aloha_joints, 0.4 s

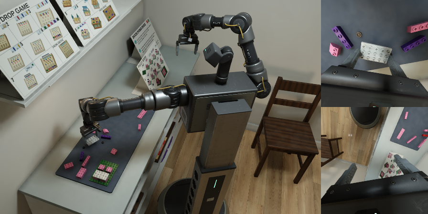R joints 155 -14 -133 84 -25 67 -155, 454 61 1298, 0 0 -100, 0 100 0, 110. L joints 85 99 -116 91 -59 0 113, 229 700 858, 0 0 -100, -53 85 0, 79. Torso joints 788. Base. Camera -1102 649 2266, 73 -21 -66, -22 -97 6
[1.485, 1.736, -2.021, 1.589, -1.032, 0.003, 1.978, 0.72, 2.701, -0.247, -2.316, 1.462, -0.435, 1.171, -2.704, 1.00, 0.788, 0.000, 0.000, 0.000]

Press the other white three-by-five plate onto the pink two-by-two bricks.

[1.452, 1.900, -2.017, 1.752, -1.012, -0.057, 1.641, 0.63, 2.701, -0.247, -2.316, 1.461, -0.435, 1.172, -2.704, 1.00, 0.787, 0.000, 0.000, 0.000]
